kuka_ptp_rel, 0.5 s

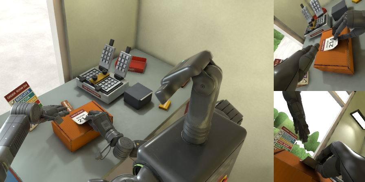R joints 23 7 -59 108 -69 -64 73, 496 32 103, 88 2 -48, 48 -2 88, 0, tips 16 40 124, 22 51 125, 5 52 124, -12 46 121, -27 49 109. L joints 95 55 -92 100 96 -49 -11, 524 183 126, 4 -2 -100, -60 80 -4, 30, tips 56 -104 74, 26 -144 97, 5 -153 102, -17 -145 98, -40 -123 85. Torso joints 247. Base. Camera -142 413 870, 53 -57 -63, -68 -73 8

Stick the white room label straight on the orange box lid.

R: PTP_REL {A1 -0.08, A2 0.07, A3 -0.03, A4 0.21, A5 -0.01, A6 -0.06, A7 -0.12}
L: PTP_REL {A1 -3.00, A2 -14.39, A3 -0.27, A4 -15.04, A5 6.27, A6 -10.70, A7 -18.91}
